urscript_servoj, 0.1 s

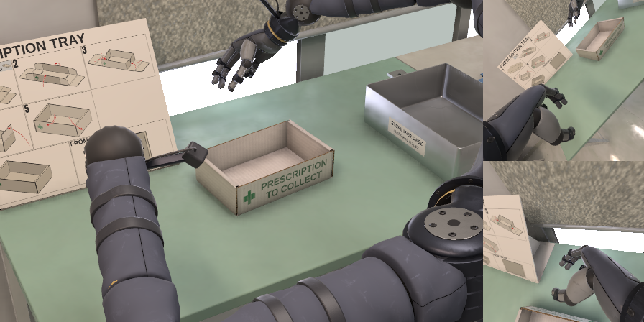R joints 108 45 -125 72 112 -31 67, 721 -269 147, 15 68 -72, 84 -47 -26, 47, tips 15 16 124, 23 78 126, 6 78 126, -10 40 66, -21 39 60. L joints 83 64 -71 107 92 -66 -1, 531 239 178, -1 -1 -100, -72 69 0, 49, tips 15 -15 124, 23 -79 125, 6 -79 125, -10 -41 66, -21 -39 60. Torso joints 678. Base. Camera -116 906 882, 47 -70 -54, -83 -56 -1
servoj([1.8911, 0.7844, -2.1801, 1.2549, 1.9588, -0.5454, 1.1699]) # right
rq_move(130) # right
set_thumb([0.015, 0.016, 0.124]) # right
set_index([0.023, 0.078, 0.126]) # right
set_middle([0.006, 0.078, 0.126]) # right
set_ring([-0.010, 0.040, 0.066]) # right
set_little([-0.021, 0.039, 0.060]) # right
servoj([1.4451, 1.1148, -1.2375, 1.8703, 1.5997, -1.1534, -0.0141]) # left
rq_move(125) # left
set_thumb([0.015, -0.015, 0.124]) # left
set_index([0.023, -0.079, 0.125]) # left
set_middle([0.006, -0.079, 0.125]) # left
set_ring([-0.010, -0.041, 0.066]) # left
set_little([-0.021, -0.039, 0.060]) # left
set_torso([0.678])
set_base([0.000, 0.000, 0.0000])

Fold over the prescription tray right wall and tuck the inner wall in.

servoj([1.8915, 0.7907, -2.1804, 1.2592, 1.9579, -0.5436, 1.1689]) # right
set_thumb([0.015, 0.015, 0.124]) # right
set_ring([-0.009, 0.040, 0.066]) # right
servoj([1.4460, 1.1116, -1.2385, 1.8723, 1.5960, -1.1546, -0.0092]) # left
set_base([0.000, 0.000, 0.0589])
